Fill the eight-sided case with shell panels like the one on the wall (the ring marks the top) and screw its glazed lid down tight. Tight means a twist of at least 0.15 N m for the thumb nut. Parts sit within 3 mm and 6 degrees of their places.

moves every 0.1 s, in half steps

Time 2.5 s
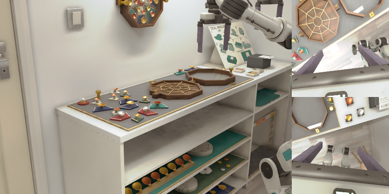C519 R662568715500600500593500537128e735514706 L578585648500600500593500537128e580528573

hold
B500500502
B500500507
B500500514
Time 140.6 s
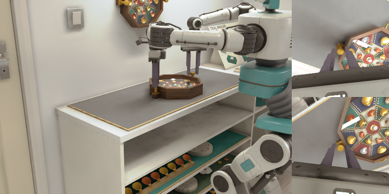C519 R561625694500600500404500471036e631546720 L511625641500600500508500600034e514554566

R500500500500386500500e499510502 L500500500501386498500e501494498
R500502500500388500500 L500500500500386500500
R500500500500388500500e497508500 L500498500500388500500
R500500500500386500500 L500500500500388500500
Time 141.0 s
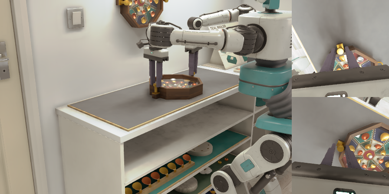C519 R562625694500600500460500408036e631549720 L511625641500600500430500571034e514554566

R500500500500394500465e497508500 L500500500500396500466
R500500500500436500500 L500500500500436500500
R500500500500478500500 L500500500500478500500
L500500500500496500500
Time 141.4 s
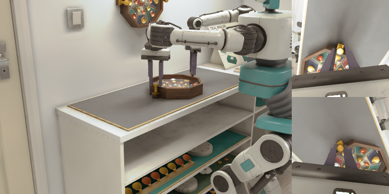C519 R561625694500600500510500401024e631550721 L511625641500600500404500528033e514554566

hold
hold
R500500500500508500500 L500500500500508500500
R500500500500548500500 L500500500500548500500
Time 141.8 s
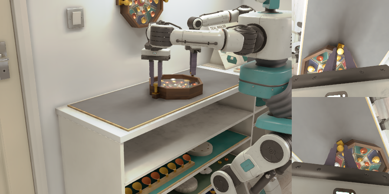C519 R561625694500600500508500400024e631550721 L511625641500600500405500530023e514554566

R500500500500592500500e500490497 L500500500500590500500e499500502
R500500500500610500500 L500500500500610500500
R500500500500612500500e500488497 L500500500500614500500
R500500500500612500500 L500500500500612500500e500498500
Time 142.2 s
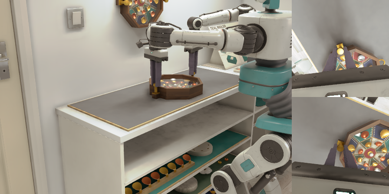C519 R561625694500600500436500423024e631548720 L511625641500600500453500588023e514554566

R500500500500614500500 L500500500500612500500
R502500501500614500500 L500500500500614500500
R502500501500612500500e500488497 L500500500500614500500
R502500501500612500500 L500500500500612500500
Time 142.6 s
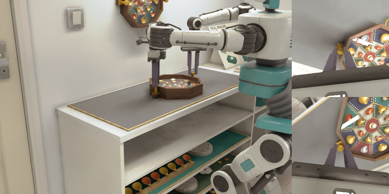C519 R561625694500600500400500498024e631545719 L511625641500600500536500593023e514555566

R502500501500614500500e501486496 L500500500500612500500e498498499
R502500501500614500500 L498500499500614500500
R502500501500614500500e499482494 L498500499500614500500
R502500501501612498500 L498500499500612500500
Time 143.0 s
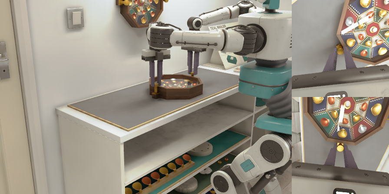C519 R561625694500600500434500575024e631542719 L511625641500600500594500533023e514555566

R502500501501612498500 L498500499500612500500e500498500
R502500501500614500500 L498500499500614500500
R502500501500614500500e498484493 L498500499500614500500
R502500501501614498500 L498500499500612500500
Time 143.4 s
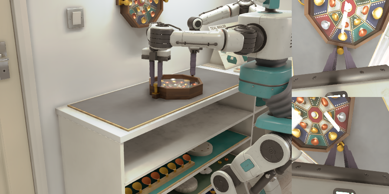C519 R561625694499600500514500599024e630539717 L511625641500600500586500449023e514555566

R503500500501612498500e497480490 L498500499500612500500e503500500
R503500500500612500500 L498500499498612499500
R503500500500614500500e494480488 L498500499500612500500
R503500500498614499500 L498500499500614500500
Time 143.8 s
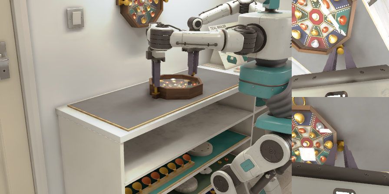C519 R561625694500600500585500553024e630535715 L511625641500600500518500402023e514556566

R503500500498612499500e495478486 L498500499499614502500e500498503
R503500500500612500500 L497500500499612502500
R501500498501614498500 L497500500500612500500
R500500500500614500500e495476481 L497500500500614500500e500500500
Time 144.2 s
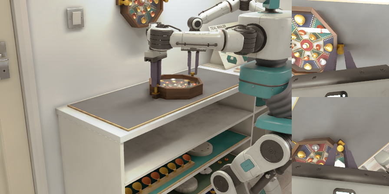C519 R561625694500600500595500470024e629531712 L511625641500600500437500422023e514556566

R500500500500604500500 L497500500502606501500
R500500500500564500500 L497500500502564501500
R500500500500522500500 L497500500500522500500
hold
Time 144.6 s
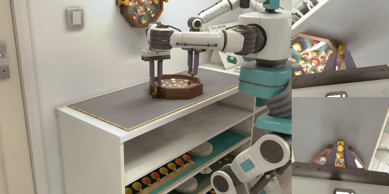C519 R561625694500600500569500428024e629528710 L511625641500600500407500463023e514556566

hold
R500500500500500500512 L499500502500500500511
hold
hold
hold
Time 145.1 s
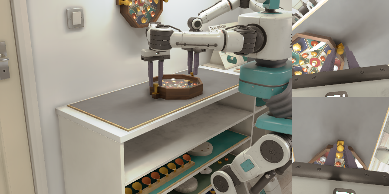C519 R561625694500600500569500428035e629527710 L510625641500600500407500464034e514556566

L500500500
hold
R500500500500492500500 L501500498500490500500
R500500500500452500500e501508506 L500500500500450500500
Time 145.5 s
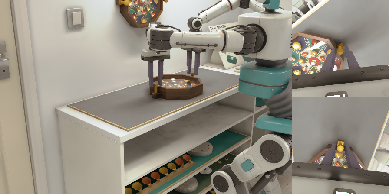C519 R561625694500600500574500433036e629528710 L511625641500600500410500456034e514556566

R500500500500410500500 L500500500500410500500
R500500500500390500500e504520515 L500500500500392500500e497494500
R502502501500388500500 L500502500499388502500
R500500500500388500500 L500500500499386502500
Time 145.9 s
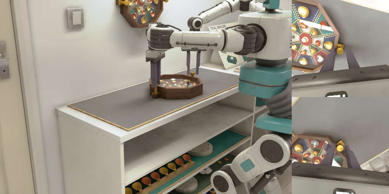C519 R562625694500600500600500509036e630532713 L511625641500600500471500404034e514556566

R500502500501386498500e502522511 L500500500500386500500e500498500
R500500500501386498500 L500500500500388500500
R500500500500388500500e501516508 L500500500500388500500
R500500500500388500500 L500500500500386500500
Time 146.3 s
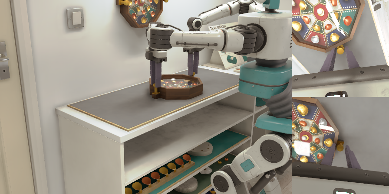C519 R562625694500600500566500575036e630537716 L511625641500600500544500410034e514556566

R500500500500388500500 L500500500500386500500e500494503
R500500500500388500500e502516507 L500500500500388500500
R500500500500386500500 L500500500500388500500
R500500500500386500500e501514506 L500500500500386500500
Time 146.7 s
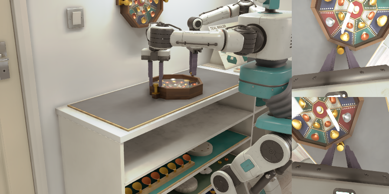C519 R562625694500600500475500597036e631541718 L511625641500600500599500487034e514555566

R500502500500388500500 L500500500500386500500
R500500500500388500500 L500500500500388500500
R501500498501386498500e500512503 L500500500500388500500e500496503
R499500502500386500500 L500500500500386500500
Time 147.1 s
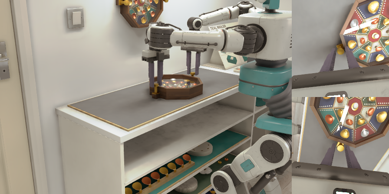C519 R561625694500600500410500544036e631544719 L510625641500600500575500567034e514555566

R500500500500388500500e500510503 L500500500500386500500
R500500500500388500500 L500500500498388499500
R500498500500386500500e500508503 L500500500500388500500e500494500
R500500500500388500500 L500500500500388500500
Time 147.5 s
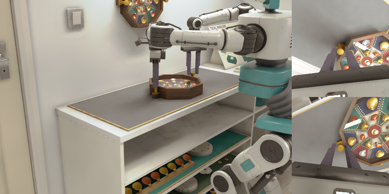C519 R562625694500600500408500460036e631546720 L510625641500600500498500600034e514554566

R500502500500388500500 L500500500500386500500
R500502500500386500500e502508501 L500500500500386500500e500494497
R500500500500386500500 L500500500500388500500
R500498500500388500500 L502498501500388500500
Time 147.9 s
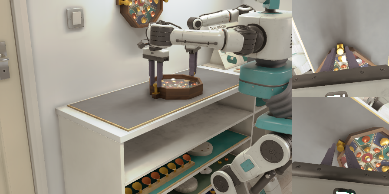C519 R562625694500600500461501408036e631549720 L510625641500600500430500571034e514553566

R500500500500396500465e503504502 L500500500500394500466
R500500500500434500500 L500500500502434501500
hold
L500500500500498500500
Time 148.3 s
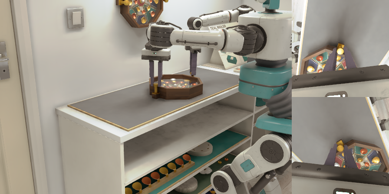C519 R562625694500600501510501401024e631550720 L511625641500600500404500528024e514554566

hold
hold
R500500500500508500500 L498500499500508500500
R500502500500548500500 L500500500500548500500
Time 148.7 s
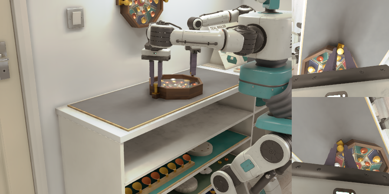C519 R562625694500600501503501400024e631549720 L511625641500600500406500535023e514554566

R500502500500590500500 L500502500500590500500e500498500
R500502500500610500500 L500500500500610500500
R500502500499612502500e503488500 L500500500500612500500
R499502502499612502500 L498500499500612500500
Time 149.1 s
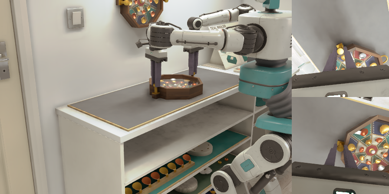C519 R561625694500600500429500430024e631548720 L511625641500600500462500592023e514554566

R499502502500614500500 L500500500500614500500e500502500
R500502503500614500500 L500502500500614500500
R500502503500614500500e500486497 L500502500500612500500
R500502503500614500500 L498500499500612500500
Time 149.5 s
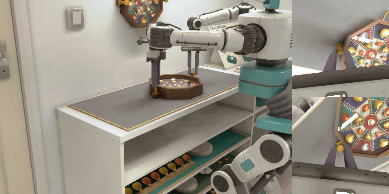C519 R561625693500600500400500509024e631546720 L511625641500600500545500589023e514555566

R502500501501612498500 L498500499500614500500e500500500
R502500501501612498500 L498500499500614500500
R502502501501614498500e499484494 L498500499500612500500
R503502502501614498500 L498502499500612500500
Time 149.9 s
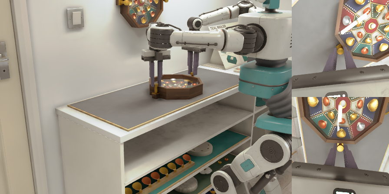C519 R561625694500600500443500582024e631543719 L511625641500600500597500523023e514555566

R503502502501612498500e498482493 L498502499500614500500e502498501
R503502502501612498500 L498502499500614500500
R503502500501614498500e500482493 L498502499500612500500
R503502500500614500500 L498502499500612500500
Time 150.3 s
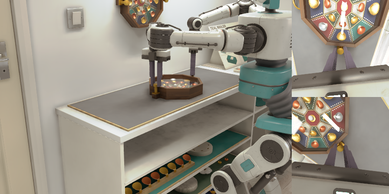C519 R561625694499600500525500597024e630539717 L511625641500600500581500441023e514556566

R503502500500612500500e499482492 L498500499500614500500e497498500
R503502500498612499500 L498500499500614500500
R503502500498614499500e496480489 L498502499500612500500
R503502500498614499500 L498502499500612500500
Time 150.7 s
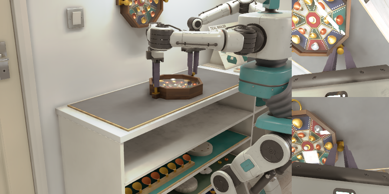C519 R561625694500600500585500553024e630535715 L511625641500600500518500402023e514556566

R503502500500612500500 L498502499500614500500
R501502498500612500500e496478485 L498502499500614500500e497498500
R501502498500614500500 L498500499500612500500
R501502498500614500500e495476484 L498500499502612501500
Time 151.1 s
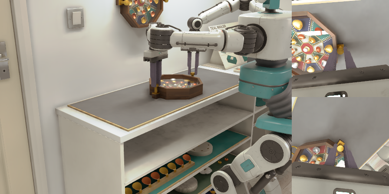C519 R561625694500600500595500470024e629531712 L511625641500600500437500422023e514556566

R501502498500604500500 L498500499502606501500
R500500500500564500500 L498500499500566500500
R500500500500522500500
hold
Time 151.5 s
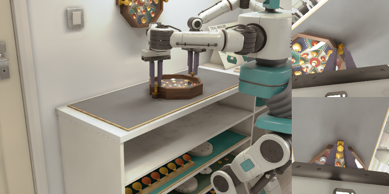C519 R561625694500600500569500428024e628528711 L511625641500600500407500463023e514557566

L498500499500500500500
hold
hold
R500500500500500500511 L498500499500498500512
hold
